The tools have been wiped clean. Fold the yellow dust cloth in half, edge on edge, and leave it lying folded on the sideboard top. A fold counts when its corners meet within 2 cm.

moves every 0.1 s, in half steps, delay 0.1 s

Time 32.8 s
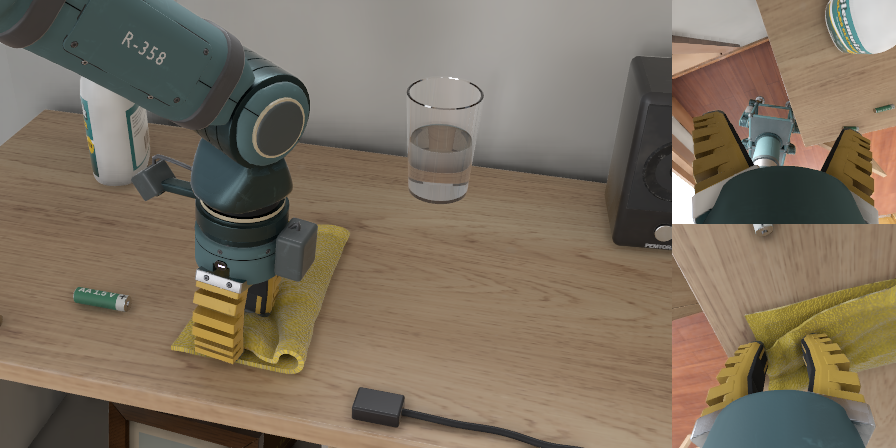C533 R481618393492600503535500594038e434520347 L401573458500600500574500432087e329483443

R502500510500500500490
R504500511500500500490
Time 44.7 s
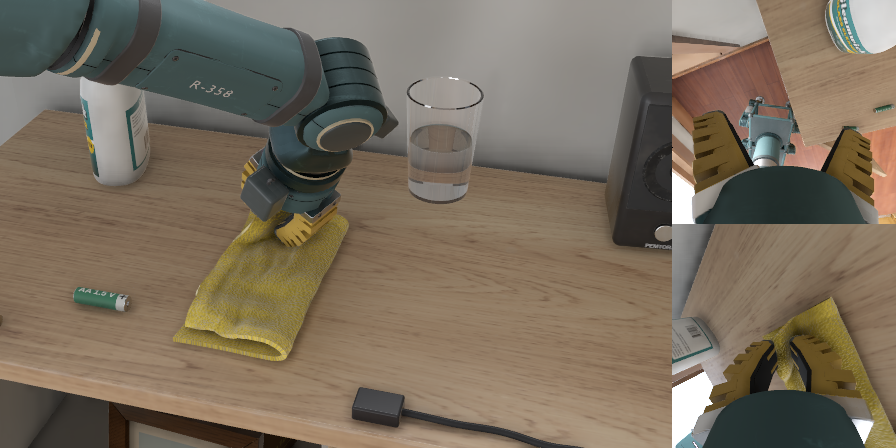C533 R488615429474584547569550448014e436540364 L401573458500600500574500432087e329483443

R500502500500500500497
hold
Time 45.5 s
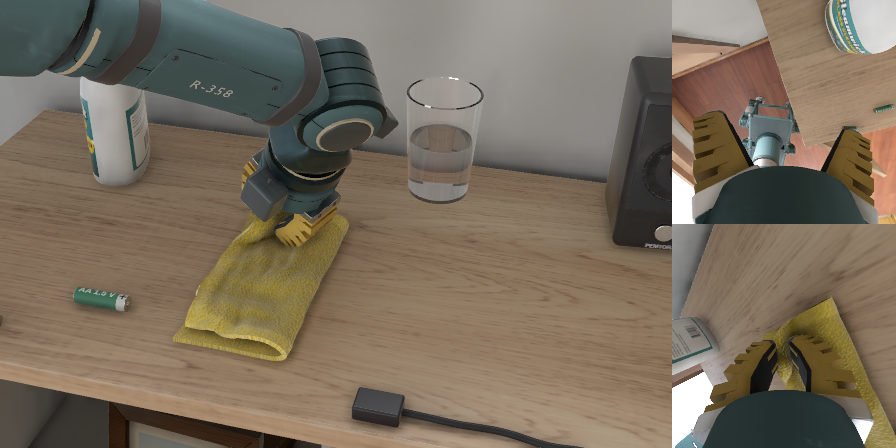C533 R488616430475584547570550448013e436540365 L401573458500600500574500432087e329483443

R487496509
R489496508500500500519
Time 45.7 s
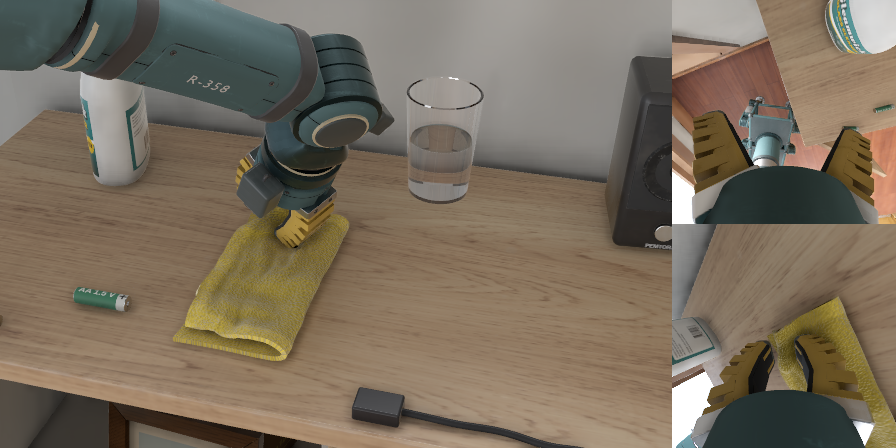C533 R487615431475584547570550448035e435539365 L401573458500600500574500432087e329483443

R489498508
R489498508
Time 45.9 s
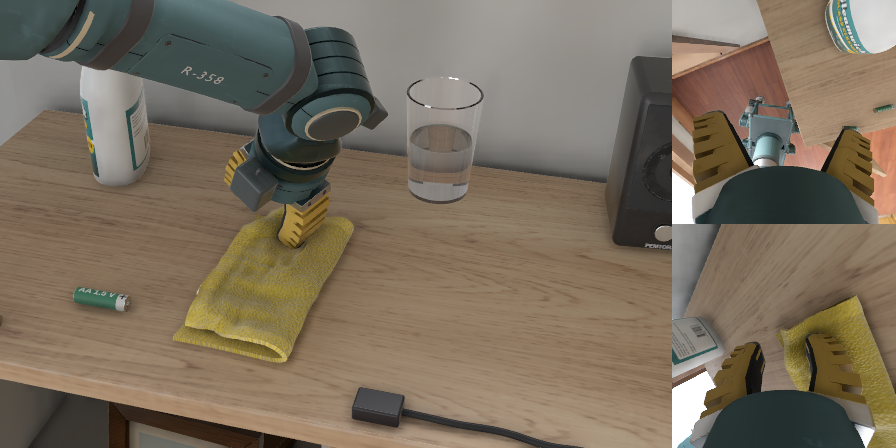C533 R486614431475585547570550448046e435538365 L401573458500600500574500432087e329483443

R487494509
R491492508
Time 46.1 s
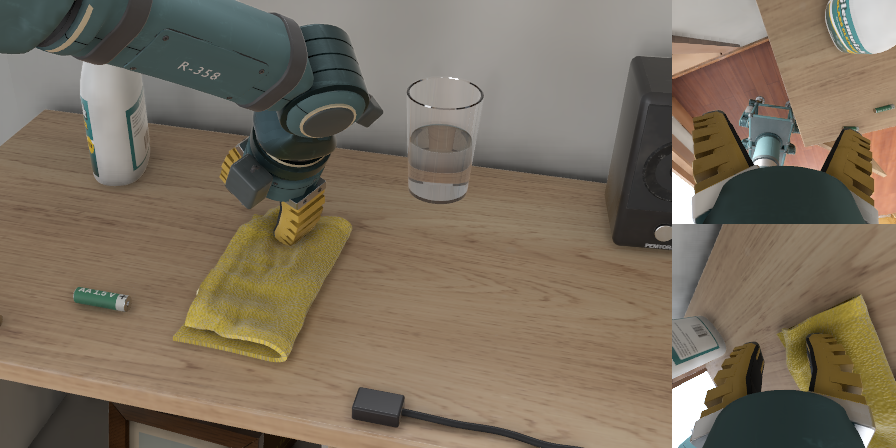C533 R484614432475585547570550448047e435536365 L401573458500600500574500432087e329483443

R495484505
R497474505
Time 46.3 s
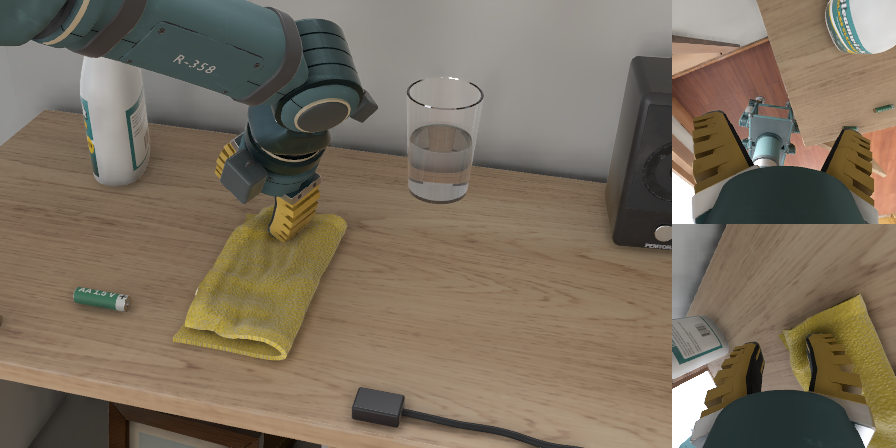C533 R483613433475585547570550448047e435535365 L401573458500600500574500432087e329483443

R493460505
R490452500498498498506
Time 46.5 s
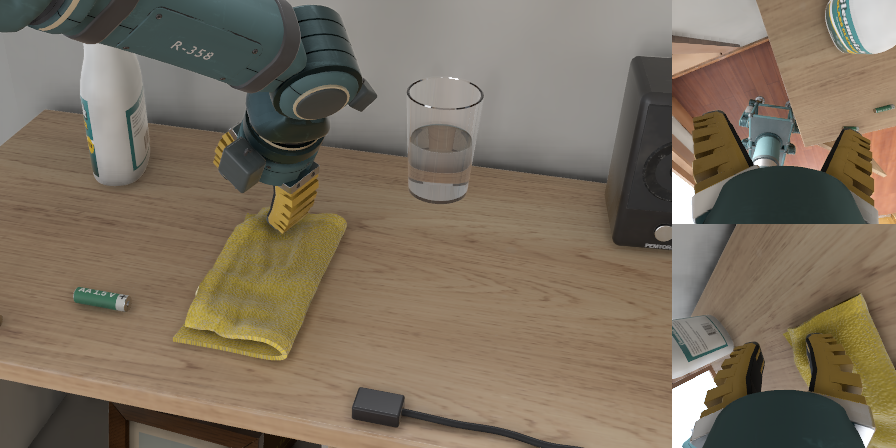C533 R483610433475584547570550448047e435533364 L401573458500600500574500432087e329483443

R490450471490496490500
R488454441482494479517
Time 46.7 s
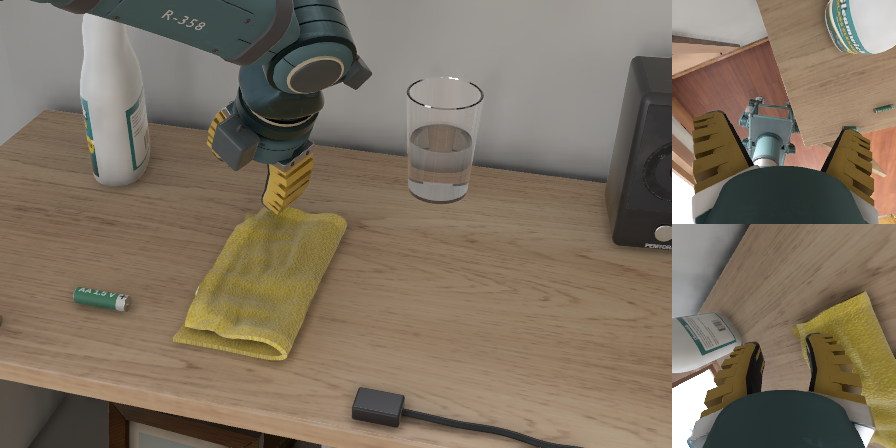C533 R482604433475586546571548448047e434529364 L401573458500600500574500432087e329483443

R482458422478492474500e471402457
R475466417478490472510
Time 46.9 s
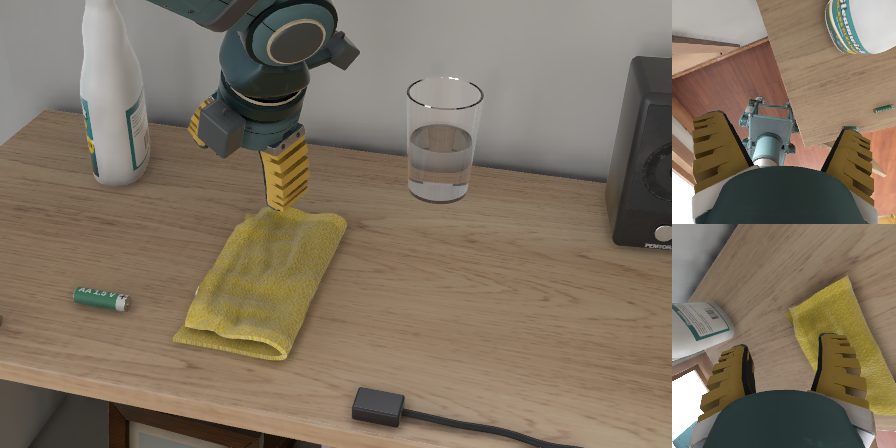C533 R481600425483591539576537447065e432519361 L401573458500600500574500432087e329483443

R470474412480488471500
R466476411482488471511
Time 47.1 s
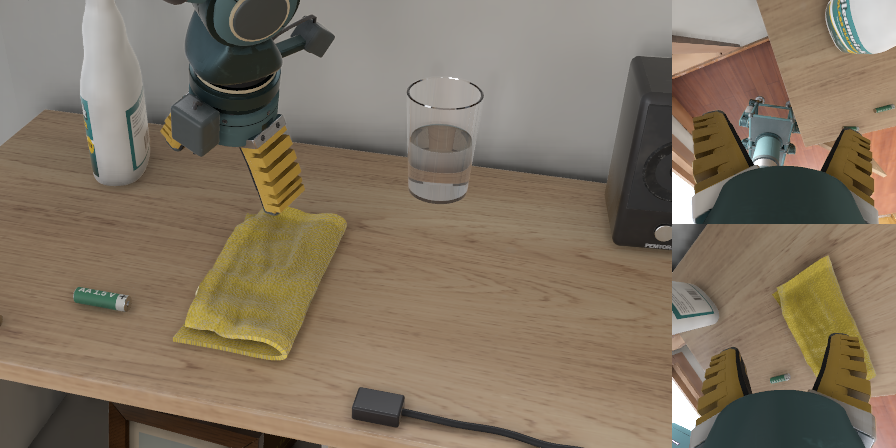C533 R478596416491595531581525447075e428509356 L401573458500600500574500432087e329483443

R464478409480490471500
R467480417482492473500
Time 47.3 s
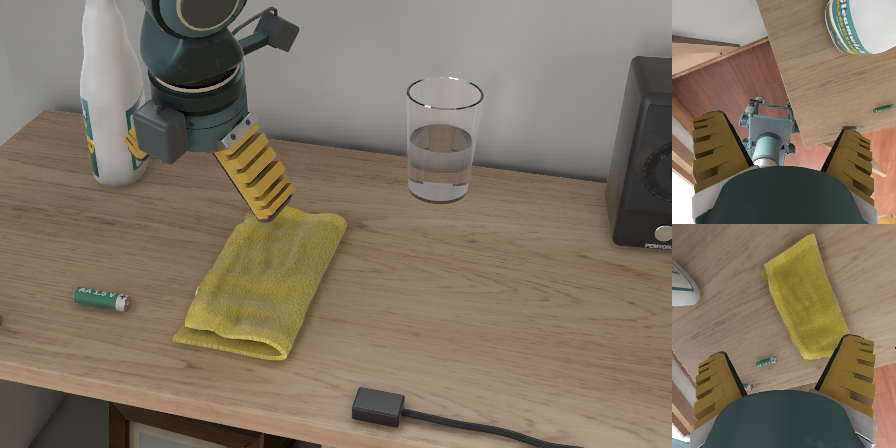C533 R474594407501597525585513450086e423499351 L401573458500600500574500432087e329483443

R480488449489494484500
R493496483495498495500
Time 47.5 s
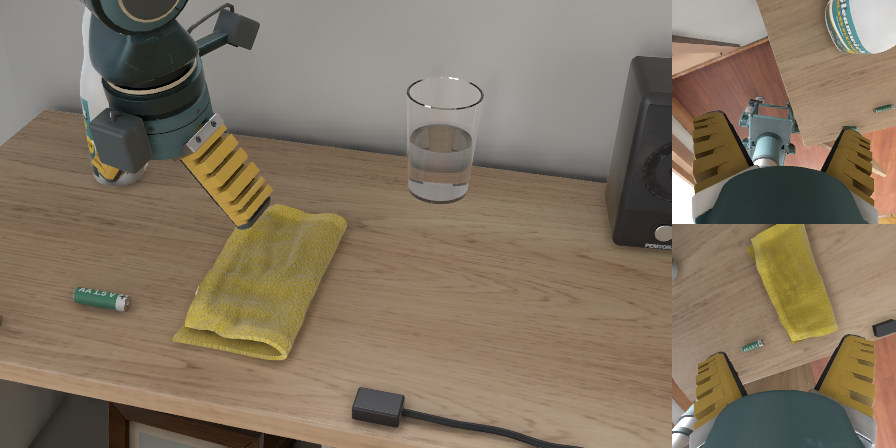C533 R471592398509598520587501451087e417491348 L401573458500600500574500432087e329483443

R500502500
hold
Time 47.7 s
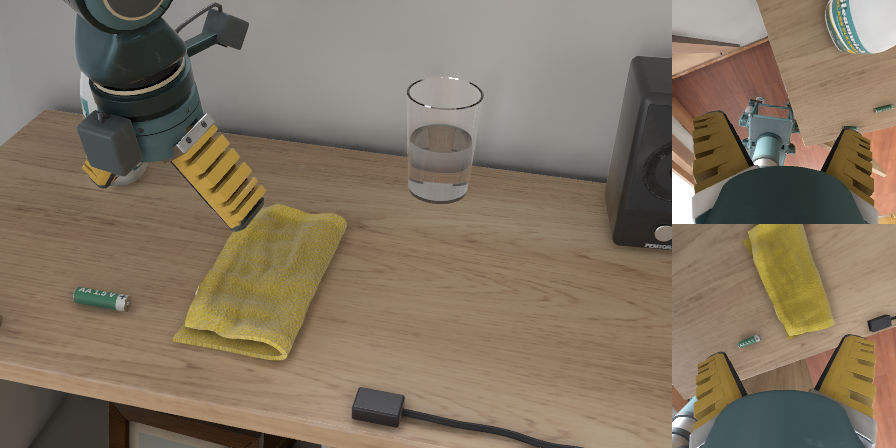C533 R471592397510598519588500452087e415489348 L401573458500600500574500432087e329483443

R503502505500498500475
R522514530498496500500
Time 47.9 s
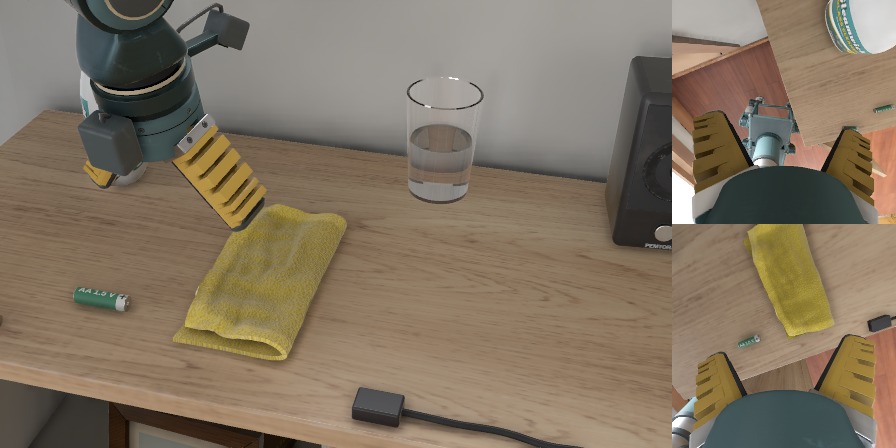C533 R471592398510598518588500452087e415489348 L401573458500600500574500432087e329483443

R543528561496494503460
R552534575495492503460
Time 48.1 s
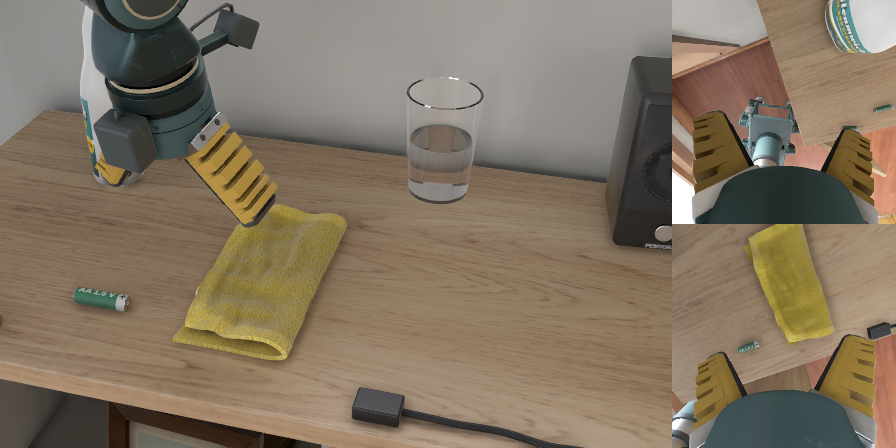C533 R474594402509598518589500454087e417491350 L401573458500600500574500432087e329483443

R552532575495492503460
R552530575494492501460
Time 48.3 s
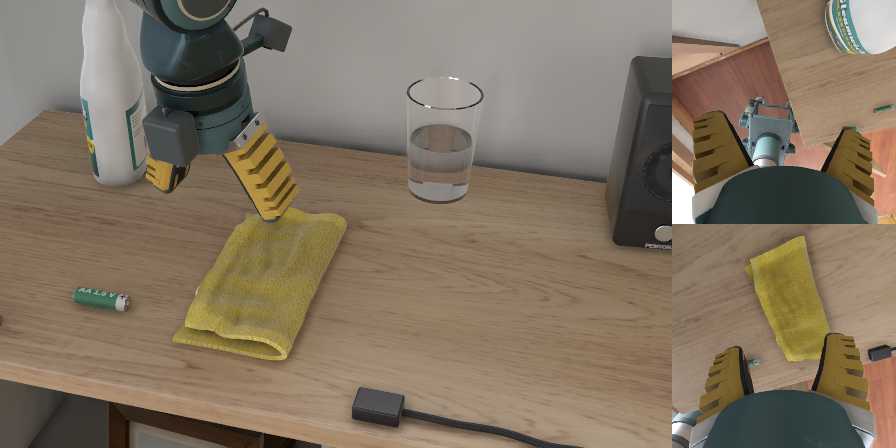C533 R479597410507598516590500456059e421498356 L401573458500600500574500432087e329483443

R551532573496492501460
R546538568496494501460
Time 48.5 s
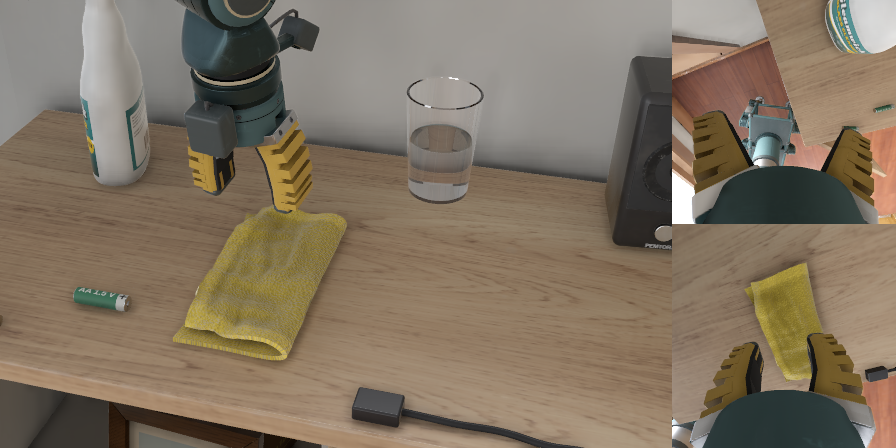C533 R485600418506599514591500459048e425506363 L401573458500600500574500432087e329483443

R538542558498496500460
R525544546500498500465
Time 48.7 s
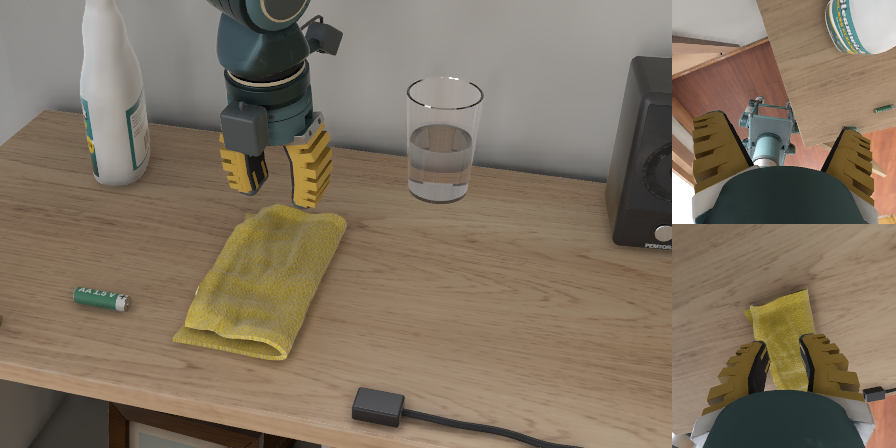C533 R489605425505599513592500461023e428516370 L401573458500600500574500432087e329483443

R514544530
R499540515
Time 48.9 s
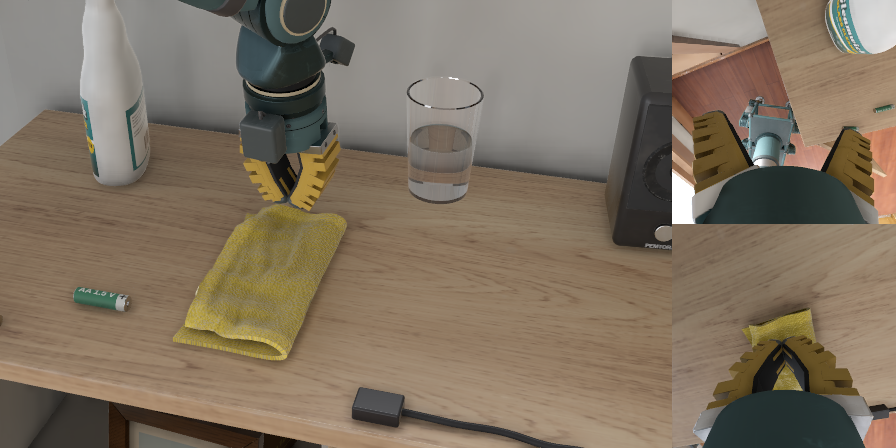C533 R492610429505599513592501461000e429524375 L401573458500600500574500432087e329483443

R489532506
R484524501
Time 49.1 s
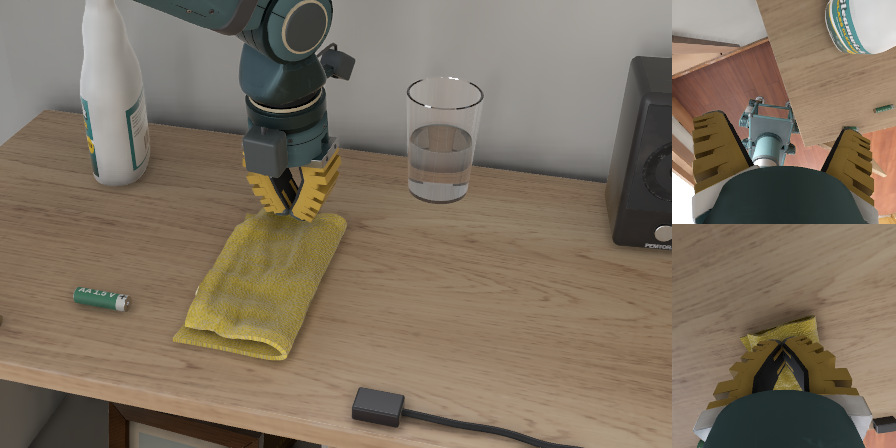C533 R491614431505599513592501461000e429528377 L401573458500600500574500432087e329483443

R484516501
R486512501
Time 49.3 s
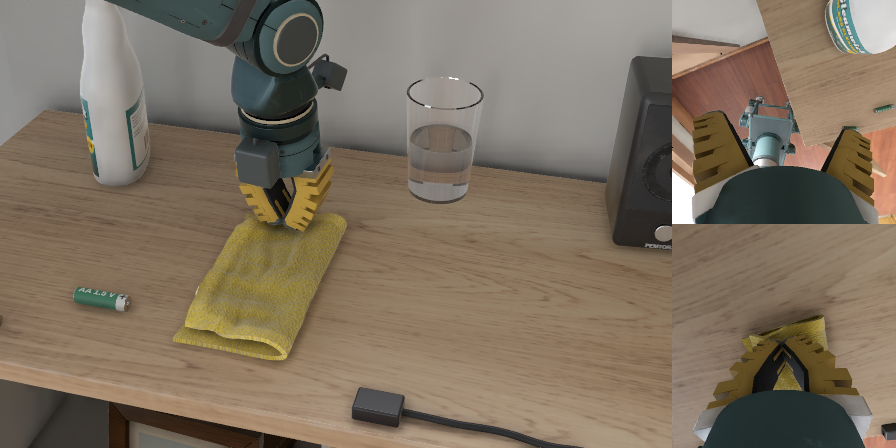C533 R489616431505599513592500461000e429528377 L401573458500600500574500432087e329483443

R488508500
R492500500
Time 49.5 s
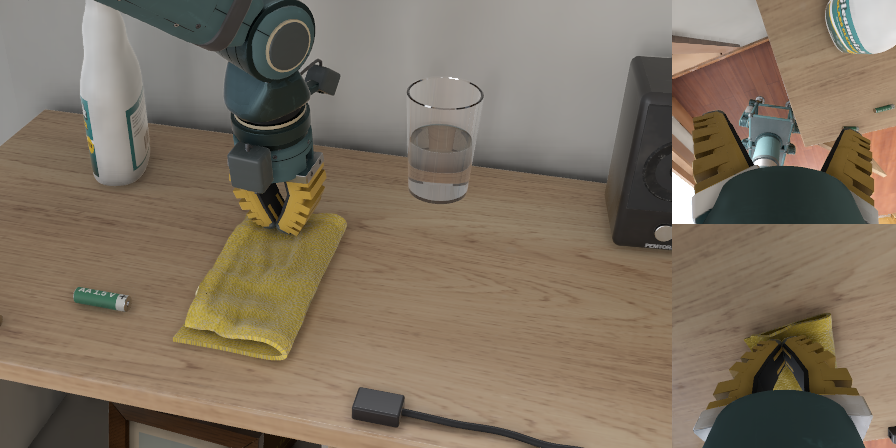C533 R488617431505599513592500461000e429528377 L401573458500600500574500432087e329483443

R496488499500500500510
R493470493498500500507
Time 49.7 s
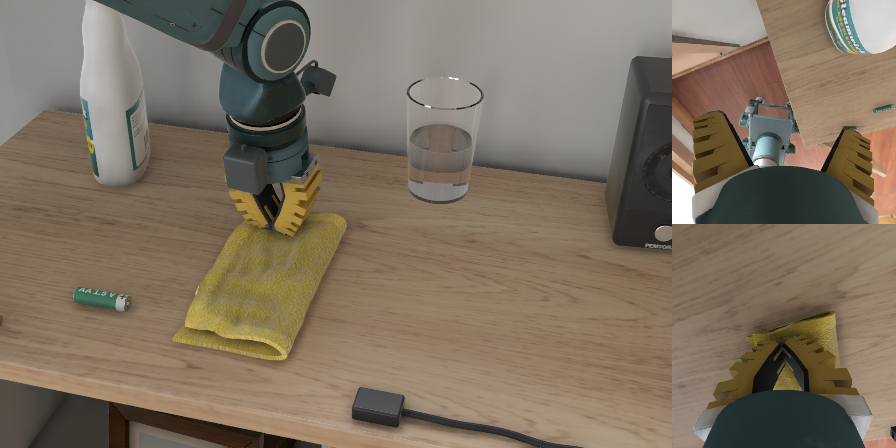C533 R487617431505599513592500461000e429527377 L401573458500600500574500432087e329483443

R489454484498500500531
R477444468496502501500
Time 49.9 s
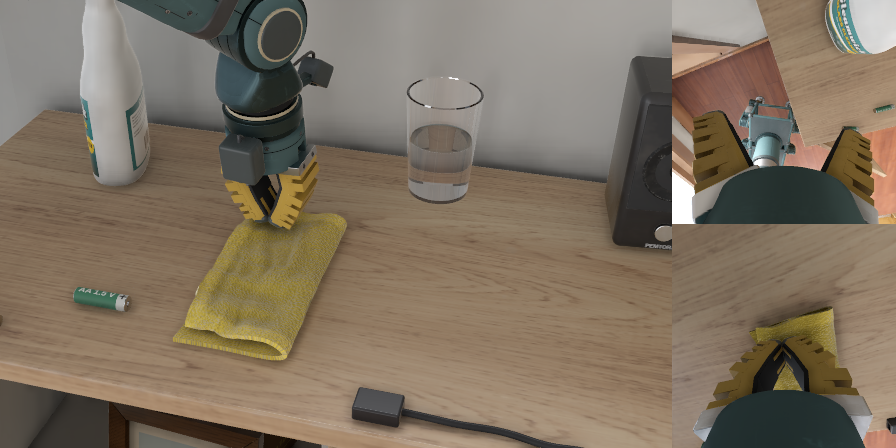C533 R486613430505599512592500461000e428524376 L401573458500600500574500432087e329483443

R466444454495502503540
R458442443493502504540
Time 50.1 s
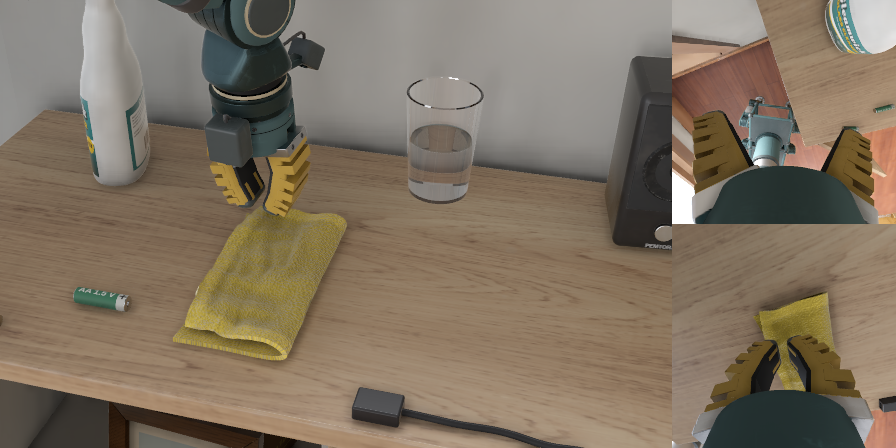C533 R484607426505599511592500461007e427518374 L401573458500600500574500432087e329483443

R453442438491502504540
R453442436491504506540
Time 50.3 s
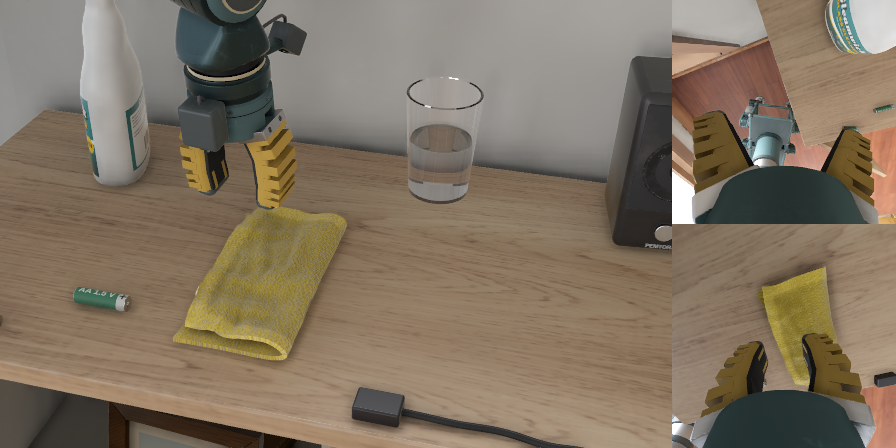C533 R479601420504600508592500460053e425509369 L401573458500600500574500432087e329483443

R458446441491504506530
R472466463
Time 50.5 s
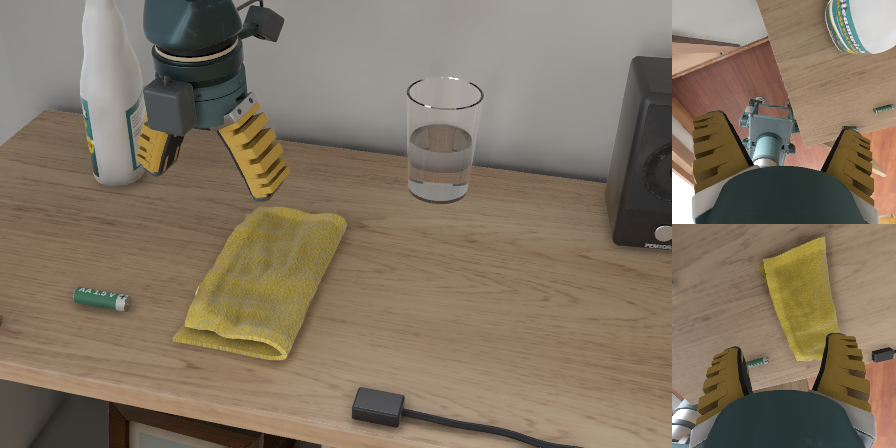C533 R474595413502600505591500459083e421501365 L401573458500600500574500432087e329483443

R489488488
R500500500
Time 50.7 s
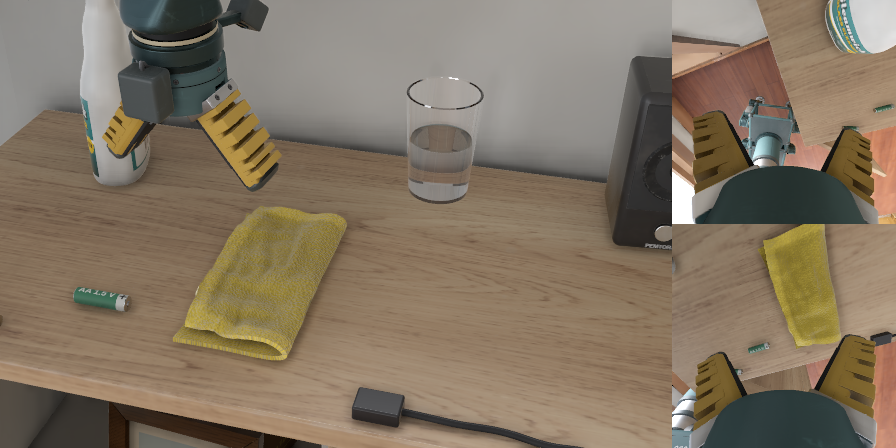C533 R472592410502600504591500458087e418496362 L401573458500600500574500432087e329483443

hold
hold
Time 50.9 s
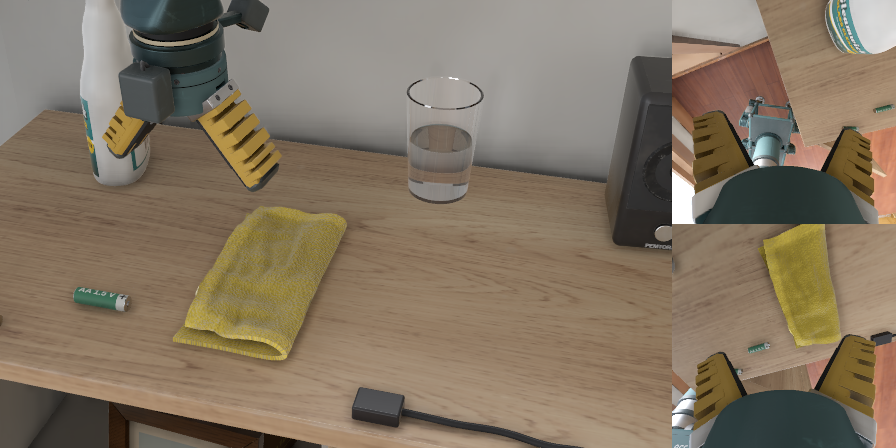C533 R472592410502600503591500458087e418496362 L401573458500600500574500432087e329483443

hold
R500500500
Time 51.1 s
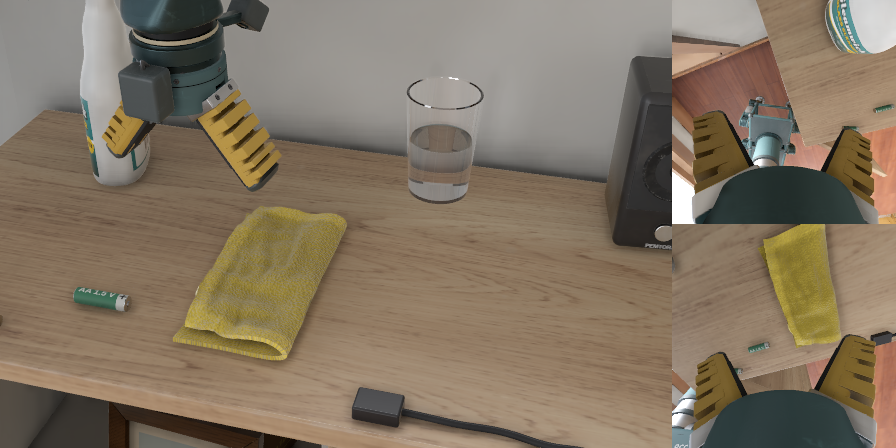C533 R472592410502600503591500458087e418496362 L401573458500600500574500432087e329483443

hold
hold
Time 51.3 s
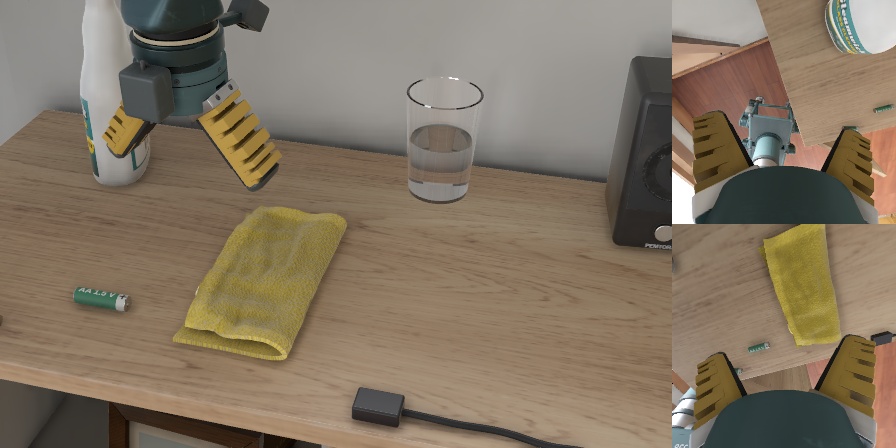C533 R472592410501600503591500458087e418496362 L401573458500600500574500432087e329483443

hold
hold
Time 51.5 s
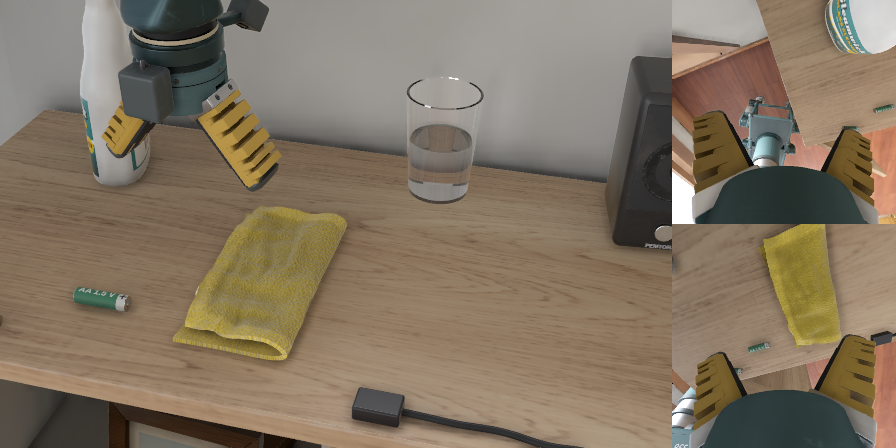C533 R472592410501600503591500458087e418496362 L401573458500600500574500432087e329483443

hold
hold
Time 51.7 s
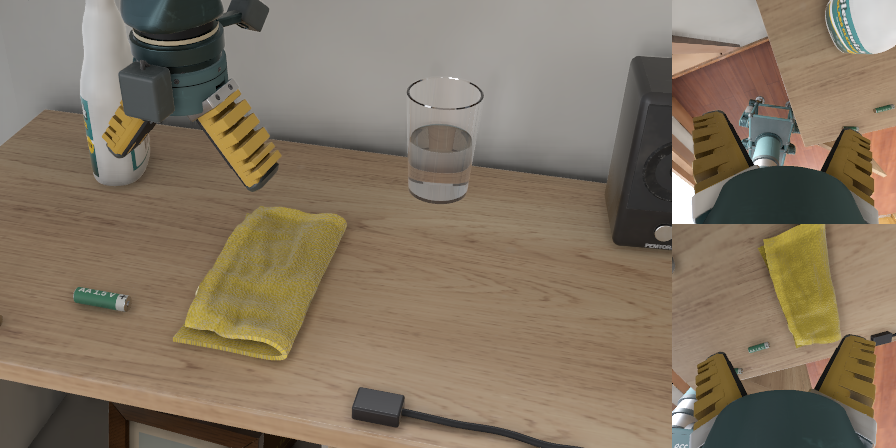C533 R472592410501600503591500458087e418496362 L401573458500600500574500432087e329483443

done
